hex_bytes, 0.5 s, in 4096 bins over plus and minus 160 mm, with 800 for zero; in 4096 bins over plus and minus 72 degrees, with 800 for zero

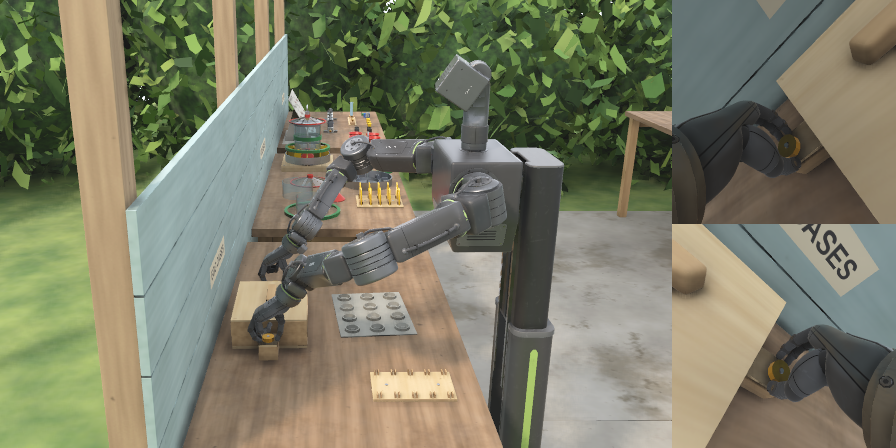R -176 822 1915, 1 100 1, -100 1 5, 31, tips 12 17 104, 20 61 105, 5 61 105, -9 33 55, -18 32 50. L -164 824 1579, 1 100 0, 100 -1 2, 31, tips 12 -17 104, 20 -61 105, 5 -61 105, -8 -33 55, -18 -33 50. Base. Camera 882, 0 32 95, 100 0 0

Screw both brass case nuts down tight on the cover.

7FD7F98017F7804586A7C80281E8007FE7D87FF80D7DB8008008008008008008008177F87F5801804592A5E7FC7D07FF8008008008008187FF800800800800800800800800800
